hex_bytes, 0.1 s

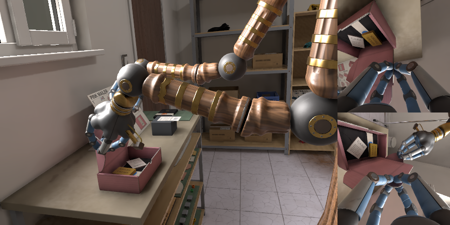R -210 223 970, -28 47 -84, -71 -69 -14, 8, tips 0 -14 177, 11 0 175, -1 14 175, -12 0 175. L -234 291 757, -50 76 42, -5 46 -89, 5, tips 0 11 179, 12 -1 179, 1 -13 178, -11 0 179. Base. Camera 454, -2 25 97, 100 8 0

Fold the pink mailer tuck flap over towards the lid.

800800800800800800FFF8008137F37F08007E88007F27F381E8017E4800800800800800800FFF8008008008008008008008008007F2806800800800800
